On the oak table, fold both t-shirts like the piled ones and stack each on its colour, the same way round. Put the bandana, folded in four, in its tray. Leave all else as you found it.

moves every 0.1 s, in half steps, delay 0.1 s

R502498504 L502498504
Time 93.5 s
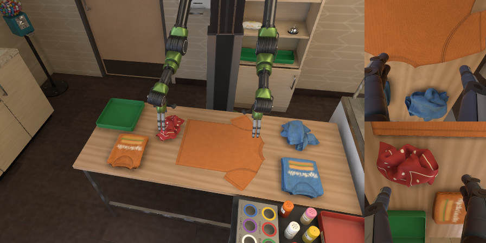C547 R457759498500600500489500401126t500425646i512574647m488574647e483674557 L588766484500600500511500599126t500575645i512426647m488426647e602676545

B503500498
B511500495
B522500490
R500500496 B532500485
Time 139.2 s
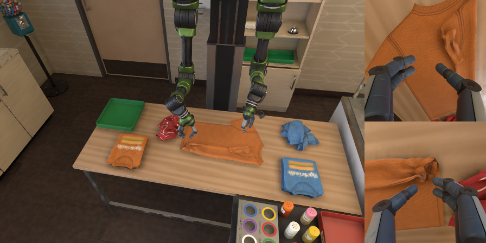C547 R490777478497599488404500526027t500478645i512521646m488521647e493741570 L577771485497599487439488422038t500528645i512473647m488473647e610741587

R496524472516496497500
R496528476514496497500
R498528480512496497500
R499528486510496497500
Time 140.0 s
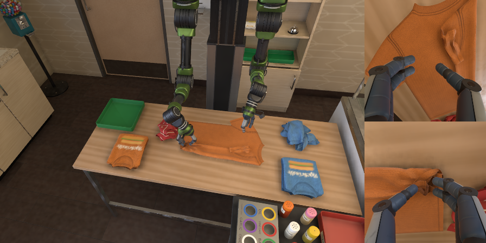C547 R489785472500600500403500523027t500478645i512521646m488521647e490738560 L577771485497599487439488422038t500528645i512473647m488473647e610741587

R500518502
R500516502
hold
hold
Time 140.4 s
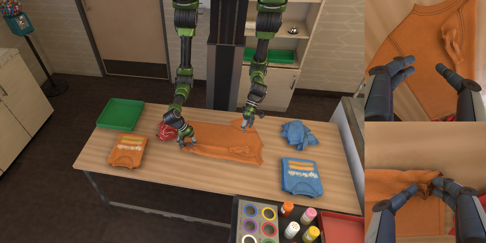C547 R489789472500600500403500523027t500478645i512521646m488521647e490738560 L577771485497599487439488422038t500528645i512473647m488473647e610741587

hold
R500500502
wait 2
Rt500504499i500497499m500496499
Rt500514495i500489497m500489496
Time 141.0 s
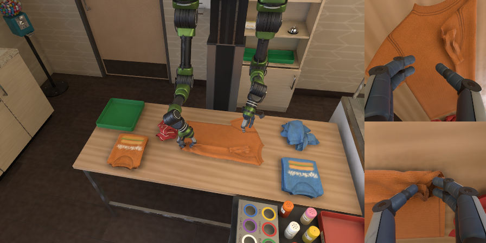C547 R489789472500600500403500523026t500478645i512521646m488521647e490738560 L577771485497599487439488422038t500528645i512473647m488473647e610741587

Rt500522491i500483494m500482494
Rt500520491i500483494m500483494
Rt500516492i500485494m500485494
Rt500508497i500493498m500491497
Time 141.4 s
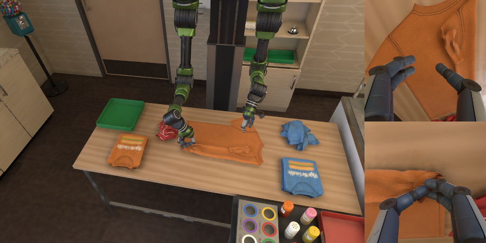C547 R489789472500600500403500523000t500497638i512504641m488507642e490738560 L577771485497599487439488422038t500528645i512473647m488473647e610741587

Rt500507498i500495499m500490497
Rm500491497
R500500502t500514493i500489496m500484493
Ri500489495
Rt500516491i500487494m500482492
Rt500517490m500481491
Ri500487494
Ri500487493m500481490
Rt500518489
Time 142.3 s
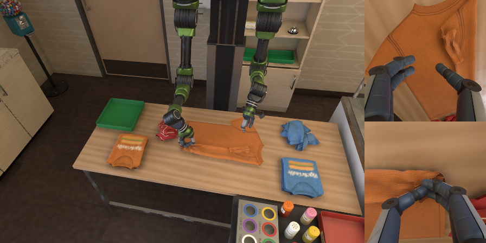C547 R489789472500600500403500523000t500498640i512501642m488506644e490738560 L577771485497599487439488422038t500528645i512473647m488473647e610741587

hold
Rm500480490
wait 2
R496488500500502500500i500487493
R492476501
R490466499500504500500
R490462497
R490464495500504502500
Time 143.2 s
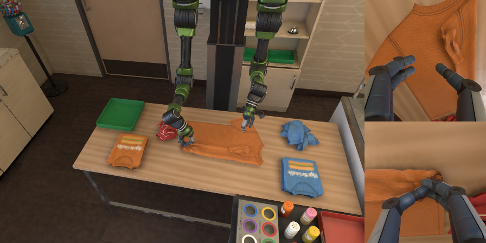C547 R488786471500600500403500524000t500498640i512501642m488506644e490738559 L577771485497599487439488422038t500528645i512473647m488473647e610741587

R489464493
R489468493
R489468491500502500500
R489470489
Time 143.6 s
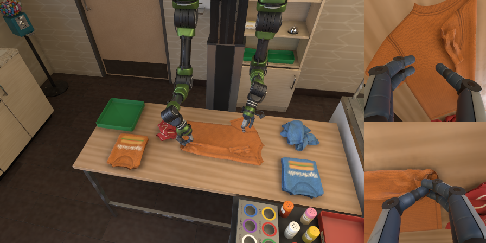C547 R486781470500600500403500525000t500498640i512501642m488506644e489738558 L577771485497599487439488422038t500528645i512473647m488473647e610741587

R489470487
R489472485
R488474483
R488476481
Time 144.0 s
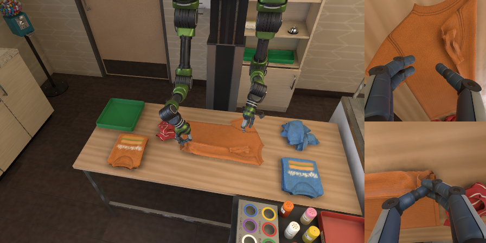C547 R484776468500600500403500526000t500498640i512501642m488506644e488736554 L577771485497599487439488422038t500528645i512473647m488473647e610741587

R488476477
R490478477
R490480475
R492484483
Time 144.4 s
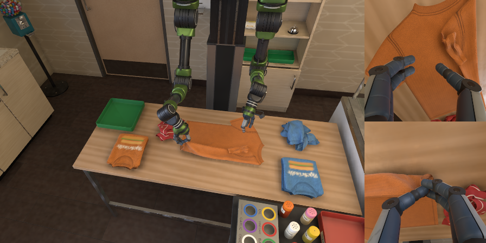C547 R483773464500600500403500526000t500498640i512501642m488506644e487735551 L577771485497599487439488422038t500528645i512473647m488473647e610741587

hold
hold
hold
hold
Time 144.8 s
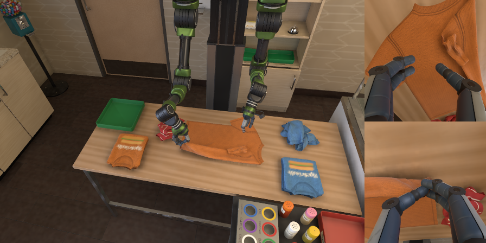C547 R482771462500600500403500526000t500498640i512501642m488506644e486733549 L577771485497599487439488422038t500528645i512473647m488473647e610741587

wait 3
R499508490
R498516482
R498522476
R496524478
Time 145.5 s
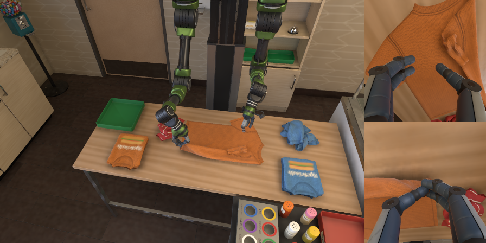C547 R482773460500600500403500526000t500498640i512501642m488506644e486733548 L577771485497599487439488422038t500528645i512473647m488473647e610741587

R496522482
R497520486
R499516490
R500514496
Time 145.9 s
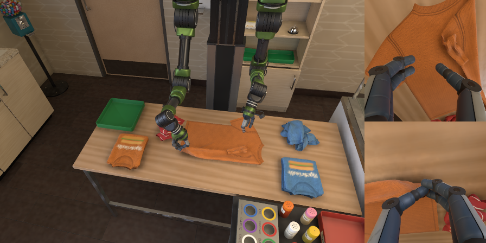C547 R481777457500600500403500526000t500498640i512501642m488506644e486731545 L577771485497599487439488422038t500528645i512473647m488473647e610741587

R500510502496500500500
R501508508494500501500
R501506516490500503500
R502506524488500503500
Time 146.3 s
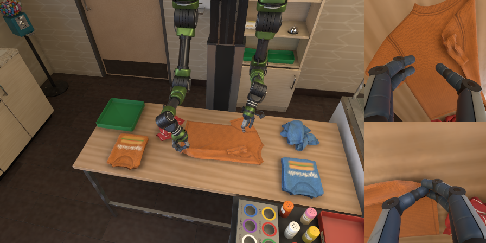C547 R481779457499600498403500526000t500498640i512501642m488506644e486732547 L577771485497599487439488422038t500528645i512473647m488473647e610741587

R503504532484500503500
R501504538482500504500
R502504540480500504500
R504506540480500504500
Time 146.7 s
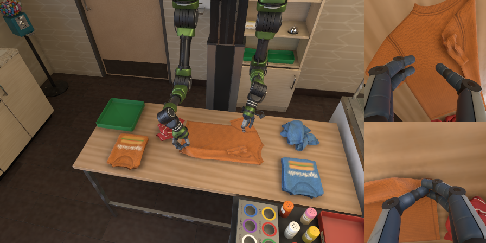C547 R481780462497599489403500526000t500498640i512501642m488506644e488737556 L577771485497599487439488422038t500528645i512473647m488473647e610741587

R504510540480500506500
R504512540480500506500
R504518542480500506500
R504520542478500504500
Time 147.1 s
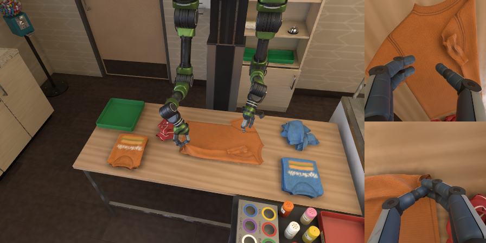C547 R482782468495597478403500526000t500498640i512501642m488506644e491741567 L577771485497599487439488422038t500528645i512473647m488473647e610741587

R502524540478500504500
R501524538478500504500
R501526536480500506500
R503526532482500506500
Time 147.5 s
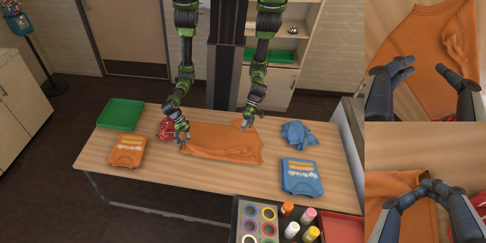C547 R482786474492594467403501526000t500498640i512501642m488506645e494743579 L577771485497599487439488422038t500528645i512473647m488473647e610741587

R503524530482500504500
R502522526482500504500
R502522524482500504500
R502522522484500503500
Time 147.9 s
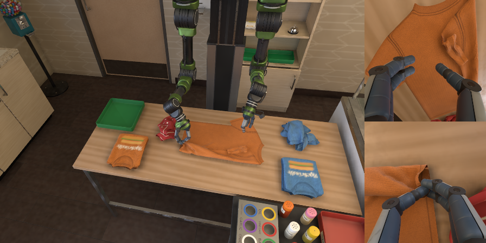C547 R482789477491591459403502526000t500498640i512501642m488506645e496744586 L577771485497599487439488422038t500528645i512473647m488473647e610741586

R501516516488500503500
hold
hold
R500500502
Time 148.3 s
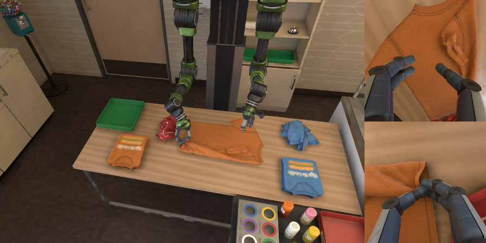C547 R482791479489588454403502526000t500498639i512501642m488506645e498744591 L577771485497599487439488422038t500528645i512473647m488473647e610741586

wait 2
Rt500516491i500489494m500482491
Rt500506498i500497499m500491496
Rt500491504i500509503m500504501
R498498502t500487506i500512504m500508502
Rt500485506m500509502
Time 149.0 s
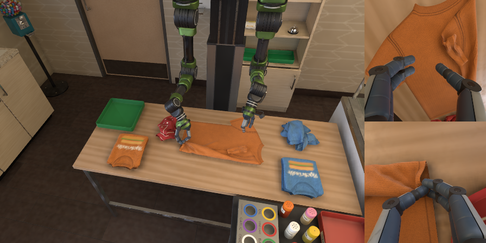C547 R482791479489588454403502526000t500495641i512506644m488508646e498744592 L577771485497599487439488422038t500528645i512473647m488473647e610741586

Rm500506501
Rt500497500m500502500
hold
Rt500499500i500503500m500503500
Rm500503500
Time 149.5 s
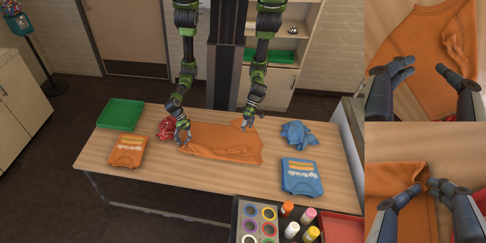C547 R482791479489588454403502526013t500484645i512514647m488514646e498744592 L577771485497599487439488422038t500528645i512473647m488473647e610741586

R500498504
Rt500499500m500501500
Rt500498500i500502500m500502500
Ri500502500
hold
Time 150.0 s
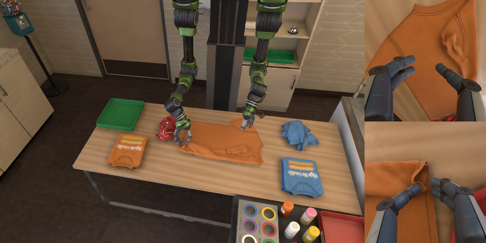C547 R482791479489588454403502526019t500482646i512517647m488517646e498744592 L577771485497599487439488422038t500528645i512473647m488473647e610741586

hold
Rt500499500i500501500m500501500
R500498504
R501496506502500500500
R501490508502502498500 L503500506
R503482510506504497500 L503500510502500500500t500499500i500501500m500501500
R503474514508506495500 L504500518502502500500
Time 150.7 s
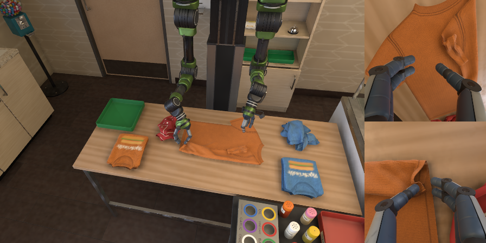C547 R482790480489589455404502527022t500480646i512519647m488519647e498744592 L577771485497599487439488422037t500528645i512473647m488473647e610741587

R506468518512506495500 L504500524504502498500t500498500i500502500m500502500
R506464522513508493500 L504500528504504498500t500493498i500505499m500505499
R506462524513510493500 L507500532506504497500t500497499i500502499m500502499
R506466526513512491500 L507502537508504497500t500492498i500506499m500506499
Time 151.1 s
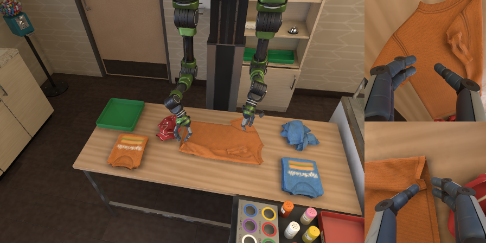C547 R483785483491592461405503531022t500480646i512519647m488519647e498744592 L578771489498599489437490423029t500523644i512477646m488477646e611740589

R508470527513514491500 L508502543508506497500t500500501i500501500m500501500
R509478531513516491500 L508502547508506497500t500495499i500505499m500505499
R511482537513518491500 L508502547508506499500t500501501i500500501m500500501
R512484543513522491500 L510502549508506499500t500495499i500504500m500504500
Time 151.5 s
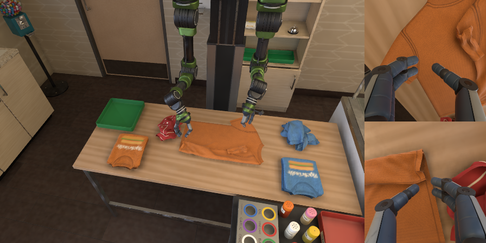C547 R484781488493595469408506539022t500480646i512519647m488519647e498744593 L579772496499600493435494424022t500520644i512480646m488480646e612739594

R512486547511526489500 L511502551508506499500t500501501i500499501m500499501
R515486551511530489500 L511504551508506497500t500495499i500504499m500504499
R515488557513532489500m500499500 L511504551508506497500t500502501i500500501m500499500
R517488559513536489500 L510504549506506497500
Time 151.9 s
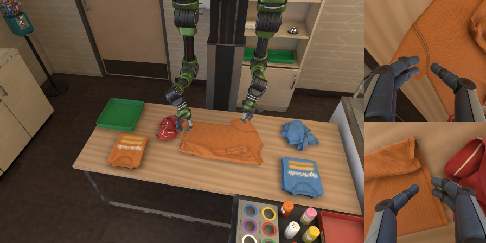C547 R486779496494597476415508553022t500480646i512519647m488519647e500743599 L581772504499600498432498426018t500517644i512482646m488482646e613737599

R517490561513538489500 L508504547504506500500m500499501
R517492561511538489500 L508506543504506500500
R515492559511538489500t500501500 L508506541502506500500
R515494559511538491500 L507506537502506500500
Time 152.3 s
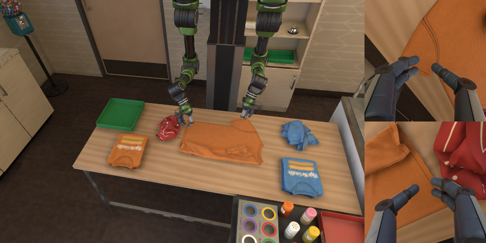C547 R489778505496599484429509569021t500480646i512519647m488518647e502742608 L582773510500600500430500429022t500520645i512481647m488481647e614734605

R513494555511538491500 L507508537500506500500t500499501
R513496551511536493500 L507510534500506500500
R512498547510534495500i500499500 L505514536
R510502541510532495500 L505514534500504500500
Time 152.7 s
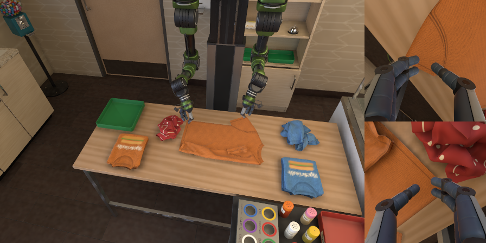C547 R491777513498599490442507581020t500481646i512519647m488518647e503741614 L583774515500600500428500431021t500519646i512481647m488481647e615731610

R510506539508530495500 L505518534500506500500i500501500m500501500
R507508536508528495500 L505518534500506500500
R509512535508528497500m500499500 L507520532500506500500
R507516532508526497500 L505522532
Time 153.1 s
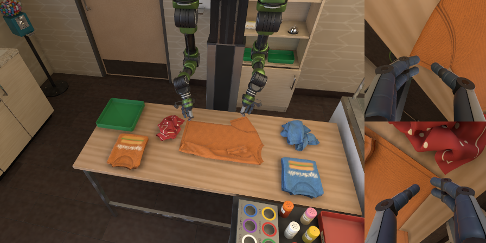C547 R493779520499600495458504591020t500481646i512518647m488518646e504738621 L584778521500600500426500433020t500519646i512482647m488482647e617727617

R507518532508526497500 L505524532500506500500
R506520528506526497500 L505524532
R506518524506522499500 L504520526500504500500
L504512518
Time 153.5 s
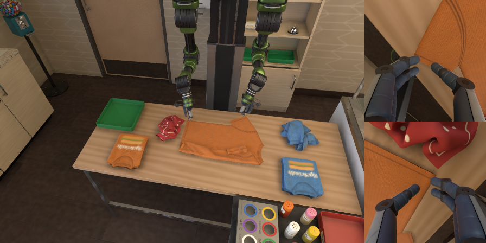C547 R494782524500600499472501596020t500481646i512518647m488517646e503736626 L585781526500600500424500435020t500519646i512482647m488482647e618724621

L503506508500502500500
L500502502
hold
L500500500
hold
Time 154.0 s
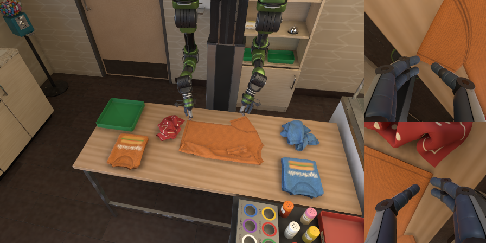C547 R494782525500600500474500597020t500481646i512518647m488517646e503736627 L585782527500600500423500436020t500519646i512482647m488482647e618723622

hold
hold
R500502498 L500500498
hold
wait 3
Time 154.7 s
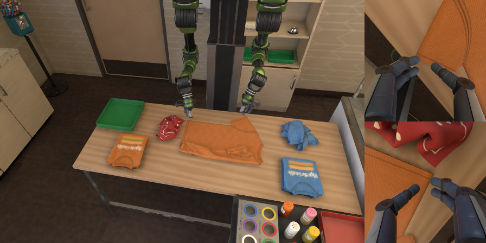C547 R494783525500600500474500597020t500481646i512518647m488517646e503736627 L585782527500600500423500436020t500519646i512482647m488482647e618723622

R502510502500506500500 L500512500
R504520504500510500500 L500522500502500498500
R506530503502514500500 L500532500
R506532503502514500500 L498532500
R506530503502514500500 L498530500502500498500
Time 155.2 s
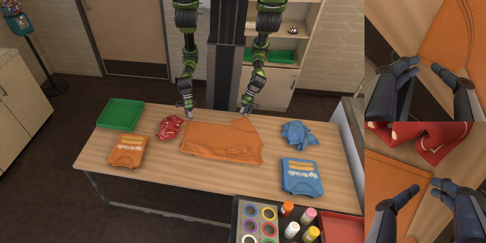C547 R494785525500600500478500598020t500481646i512518647m488517646e502736628 L585785527501600501423501436020t500519646i512482647m488482647e618724621

R504526504502512500500 L498528500
R504524502 L500526500
R502522502500506500500 L500524502
R500520500 L500520500
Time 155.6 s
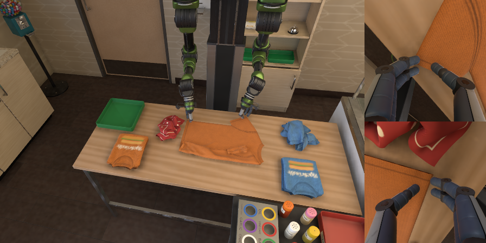C547 R495790526500600501485499599020t500481646i512518647m488517646e501736628 L585789527502600501423502436020t500519646i512482647m488482647e619724620

R500518500 L500518500
R500516500 L500516500
R500514500 L500512500
L500508500
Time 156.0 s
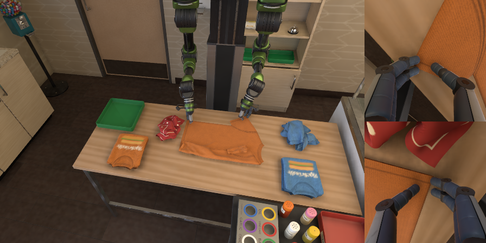C547 R495793526500600501486499599020t500481646i512518647m488517646e500736628 L585793527502600501423502436020t500519646i512482647m488482647e619725620

Lt500501500
hold
Lt500501500
Lt500501500
hold
Rt500502500i500497500m500497500 Li500501500
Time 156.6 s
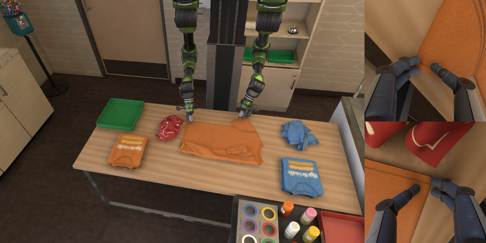C547 R495793526500600500486500599019t500482645i512518647m488517646e500736629 L585793527501600501423502436020t500519645i512482647m488482647e619724620

R502506498t500508497i500493498m500494498 L498504498t500493498i500507498m500506498
R502506496t500517493i500486495m500487495 L496504496t500484493i500513495m500513495
R501504492t500525487i500480491m500480491 L493504495t500475487i500520491m500520491
R501500490t500523487i500480491m500481491 L491502493t500476486i500520490m500520491
R501498488t500519489m500483492 L491500493t500483491i500515493
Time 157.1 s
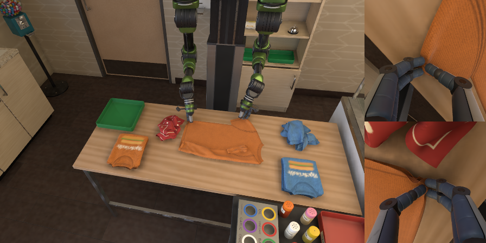C547 R496794525500600501486499599000t500495640i512507643m488507643e500736627 L584794526502600501423502436000t500504639i512493642m488493642e620725619

R501500490i500484492 L491500493m500514494
R501500490i500484492 L491500493i500515493m500515494
R501500490t500518489i500483492 L491500493t500484491i500516493
R501500492 Lm500516492
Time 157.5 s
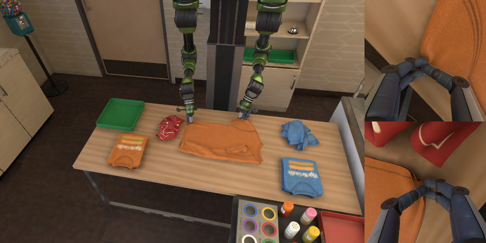C547 R496794523500600501486499599000t500496640i512506643m488506643e500737626 L583794525502600501423502436000t500503639i512494643m488494643e621726617

Lt500483490i500517492m500516492
hold
Lt500482490
Rt500519489 Lm500517492
Li500517491
Rm500484493 Lt500482489i500518491
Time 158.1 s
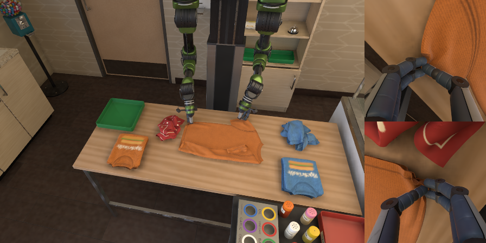C547 R496794522500600501486499599000t500496640i512506644m488505643e500737625 L582794525502600501423502436000t500503640i512494644m488494644e622727616

Rm500484492 Lt500481489m500518491
hold
Ri500482491m500484492
Lt500481488i500519490
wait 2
Rt500520488
L500498500
R500494500 L500488498
R500486498498498500500m500483491 L500474498498500502500
R500480496 L497464494
R499478494 L497458490498500502500
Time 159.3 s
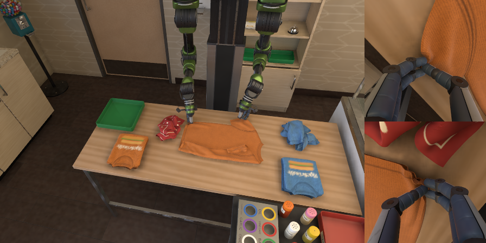C547 R496793522500600501486499599000t500496641i512506644m488505643e500737625 L582791524501600501423502436000t500503640i512494644m488494644e622726616

R497478492498498500500 L497454486498500502500
R497478492 L496452482
R497478490500498500500 L494450478
R497478488502496500500 L494446472502498500500
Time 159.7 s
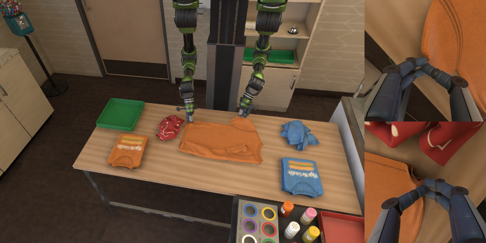C547 R496789521500600500485500599000t500496641i512506644m488505643e500737624 L581783522500600500423500436000t500503640i512494644m488494644e620727616

R497476484506496497500 L493444464504498500500
R494476482508496497500 L492442459506496499500
R494480478510496497500 L490446453508496497500
R494484478510496497500 L487450449508494497500
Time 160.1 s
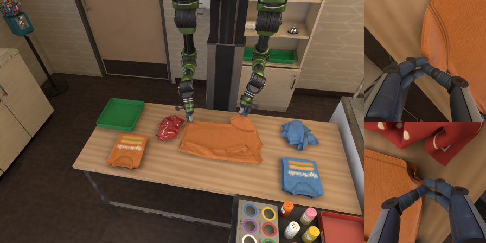C547 R495786519501600503483498599000t500496641i512506644m488505643e500739621 L580776517500600502424501435000t500503640i512494644m488494644e618731610

R494486478510496497500 L487458445510496497500
R494488478512496497500 L487462441510496497500
R494490478512496497500 L486466437510496497500
R494492476512496497500 L484470433510496497500
